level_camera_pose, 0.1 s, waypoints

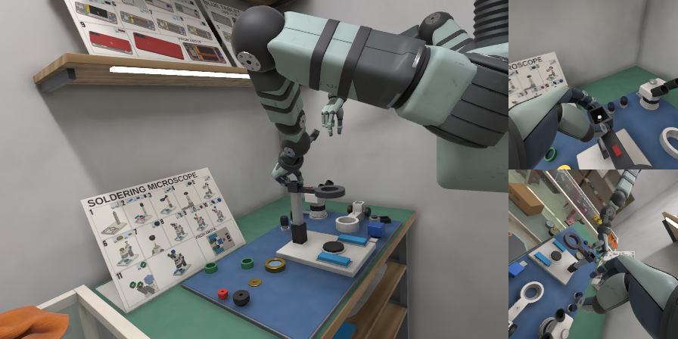R 267 75 973, 0 100 0, -71 0 -70, 27, tips 13 12 104, 13 66 105, 5 36 62, -8 34 55. L 98 201 831, 41 79 45, 76 -2 -65, 28, tips 13 -19 104, 19 -59 105, 5 -59 105, -8 -36 46. Base. Camera 420, -2 18 98, 99 11 0
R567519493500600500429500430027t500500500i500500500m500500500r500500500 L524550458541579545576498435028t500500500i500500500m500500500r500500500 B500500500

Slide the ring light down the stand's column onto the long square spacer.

R567519493500600500429500430028t499499500i499500500 L524552458541579545576498435014t505472490i499513497m500512496r500501501
